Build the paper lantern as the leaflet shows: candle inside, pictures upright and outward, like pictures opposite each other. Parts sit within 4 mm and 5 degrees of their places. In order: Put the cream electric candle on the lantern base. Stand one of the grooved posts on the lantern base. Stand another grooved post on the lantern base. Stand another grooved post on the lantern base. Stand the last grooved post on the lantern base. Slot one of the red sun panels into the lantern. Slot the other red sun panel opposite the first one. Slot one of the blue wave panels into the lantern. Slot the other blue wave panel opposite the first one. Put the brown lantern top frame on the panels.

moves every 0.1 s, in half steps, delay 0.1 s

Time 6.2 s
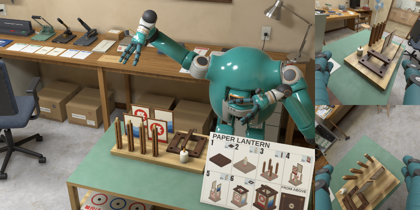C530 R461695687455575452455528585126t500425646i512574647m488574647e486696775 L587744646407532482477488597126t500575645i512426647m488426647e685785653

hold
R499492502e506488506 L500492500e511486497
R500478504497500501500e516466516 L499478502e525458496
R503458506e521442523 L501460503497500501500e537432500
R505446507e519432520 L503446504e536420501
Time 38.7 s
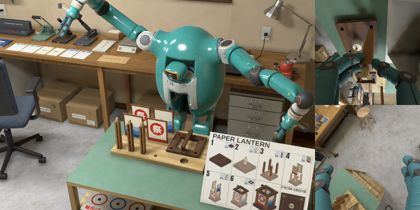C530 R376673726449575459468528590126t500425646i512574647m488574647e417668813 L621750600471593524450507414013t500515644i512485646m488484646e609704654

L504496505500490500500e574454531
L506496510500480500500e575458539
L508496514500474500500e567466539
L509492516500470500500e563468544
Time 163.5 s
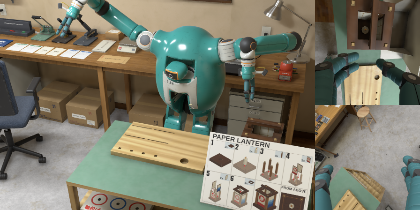C530 R376673726449575459468528590126t500425646i512574647m488574647e417667813 L594721639503597476464478409032t500525645i512476646m488476647e653678694

L456500542
L469500531501500503500
L483500518
hold
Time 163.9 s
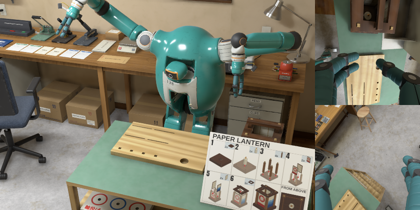C530 R376673726449575459468527591126t500425646i512574647m488574647e417667813 L584720649498596474465475410032t500525645i512476646m488476647e653678693

hold
hold
hold
hold
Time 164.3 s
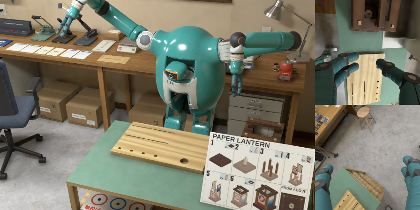C530 R376673726449575459468528591126t500425646i512574647m488574647e417667813 L583720650498597474465475410032t500525645i512476646m488476647e652678693

hold
hold
hold
hold
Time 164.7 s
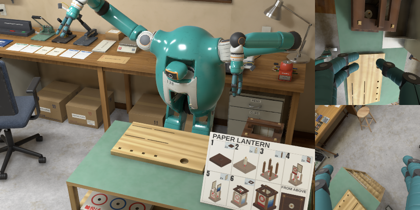C530 R376673726449575459468528590126t500425646i512574647m488574647e417667813 L583720650498597474465475410032t500525645i512476646m488476647e652678693

done
